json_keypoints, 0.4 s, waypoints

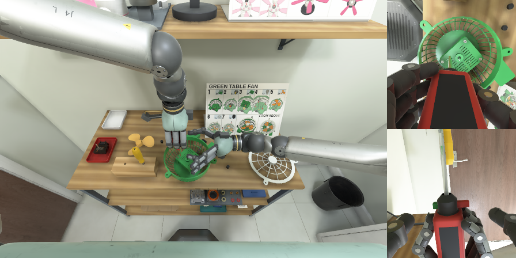R 443 7 241, 1 100 -6, -100 1 0, 84, tips 0 -51 145, 23 99 132, 0 50 147, -23 99 132. L 450 55 269, 2 0 -100, 100 1 2, 35, tips 0 26 144, 23 -23 146, 0 -27 146, -23 -26 146. Base. Head 0 50. Camera 133 -1 699, 64 0 -77, 0 -100 0
{"right": {"points": [441.6, -112.4, 247.7, 494.5, 6.9, 240.8, 390.8, 7.8, 240.3], "thumb": [0.0, -51.5, 144.8], "index": [23.0, 99.5, 132.0], "middle": [0.0, 49.9, 146.8], "ring": [-23.0, 99.4, 132.0]}, "left": {"points": [447.6, 54.8, 389.4, 477.6, 55.5, 269.9, 422.4, 54.8, 268.9], "thumb": [0.0, 25.6, 144.1], "index": [23.0, -22.7, 145.8], "middle": [0.0, -27.3, 146.0], "ring": [-23.0, -25.9, 146.2]}, "base": [0.0, 0.0, 0.000], "head": [0.001, 0.874]}

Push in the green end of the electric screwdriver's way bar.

{"right": {"points": [442.0, -131.9, 249.1, 494.6, -12.5, 242.5, 391.1, -11.7, 241.9], "thumb": [0.0, -51.0, 144.8], "index": [23.0, 103.2, 128.3], "middle": [0.0, 50.4, 146.9], "ring": [-23.0, 103.2, 128.3]}, "left": {"points": [446.9, 54.2, 390.8, 469.5, 54.7, 271.3, 429.3, 54.2, 270.4], "thumb": [0.0, -16.7, 118.8], "index": [23.0, 0.6, 136.7], "middle": [0.0, -3.1, 137.7], "ring": [-23.0, -1.0, 137.0]}, "base": [0.0, 0.1, 0.000]}
